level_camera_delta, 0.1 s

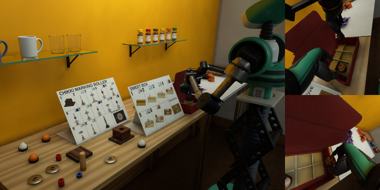R 413 534 1749, 4 100 -4, -20 5 98, 21, tips 16 22 124, 15 69 125, 6 45 63, -10 43 56, -22 41 51. L 342 546 1606, 11 99 9, 13 8 -99, 27, tips 15 -17 124, 15 -76 126, 6 -43 73, -10 -41 63, -22 -40 58. Base. Camera 660, 1 32 95, 100 -3 0

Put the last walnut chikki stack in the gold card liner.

R474513510500512500485t501514497i502486496m500499500r500500500l501499501 L480477457499500500503t500502500i500499500m500500500r500500501l500500501 B500500500
